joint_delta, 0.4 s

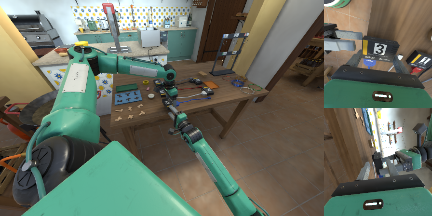R joints 35 -2 -62 89 -156 16 -83, 542 304 50, 41 91 1, 0 -1 100, 50. L joints 113 57 -122 102 98 -68 11, 605 344 61, 12 -7 -99, 50 87 0, 90. Torso joints 500. Camera 121 53 517, 59 45 -67, 60 -80 0

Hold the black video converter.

R497473515470538500443500 L505497498521492500550490
